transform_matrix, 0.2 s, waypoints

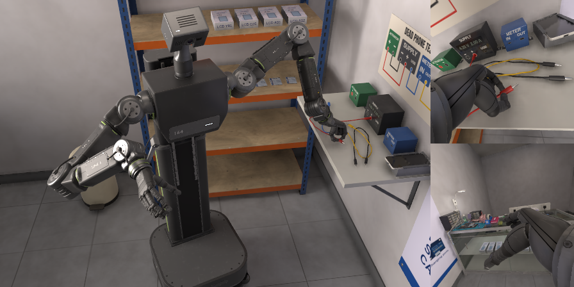R 517 -205 296, 60 61 -52, 80 -52 30, 81, tips 13 -10 103, 18 89 104, 3 90 105, -11 90 102, -24 88 86. L 227 592 32, 30 3 -95, 9 -100 0, 0, tips 14 -29 90, 16 -46 92, 5 -38 53, -8 -34 48, -18 -34 43. Base. Camera 1234 -362 1026, -74 29 -60, 39 92 -4
right matrix: 0.091 0.797 0.597 0.517 0.597 -0.523 0.608 -0.205 0.797 0.301 -0.523 0.296; gripper: 0.081; thumb: 0.013 -0.010 0.103; index: 0.018 0.089 0.104; middle: 0.003 0.090 0.105; ring: -0.011 0.090 0.102; little: -0.024 0.088 0.086
left matrix: 0.950 0.089 0.298 0.227 0.086 -0.996 0.026 0.592 0.299 0.001 -0.954 0.032; gripper: 0.000; thumb: 0.014 -0.029 0.090; index: 0.016 -0.046 0.092; middle: 0.005 -0.038 0.053; ring: -0.008 -0.034 0.048; little: -0.018 -0.034 0.043
base: 0.000 0.000 0.000

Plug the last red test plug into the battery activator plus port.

right matrix: 0.090 0.797 0.597 0.517 0.597 -0.523 0.608 -0.205 0.797 0.302 -0.523 0.296
left matrix: 0.919 0.261 0.295 0.181 0.248 -0.965 0.081 0.622 0.306 -0.001 -0.952 0.052; thumb: 0.016 -0.036 0.087; index: 0.017 -0.038 0.088; ring: -0.008 -0.035 0.047; little: -0.018 -0.035 0.042
